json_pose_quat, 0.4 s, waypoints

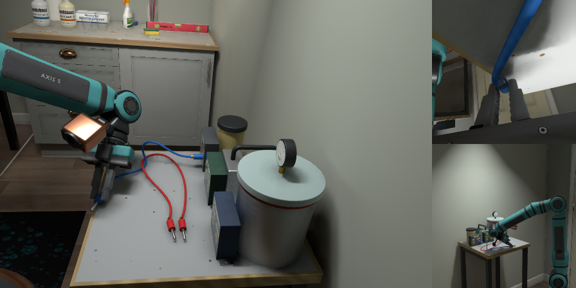R 416 225 25, 1 -73 -68, 100 2 0, 15. Camera 700 -333 517, -4 87 -49, 99 9 9
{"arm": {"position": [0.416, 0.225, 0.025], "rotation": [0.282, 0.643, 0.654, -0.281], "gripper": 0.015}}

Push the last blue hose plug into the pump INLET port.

{"arm": {"position": [0.450, 0.235, 0.076], "rotation": [0.334, 0.501, 0.767, -0.219], "gripper": 0.000}}
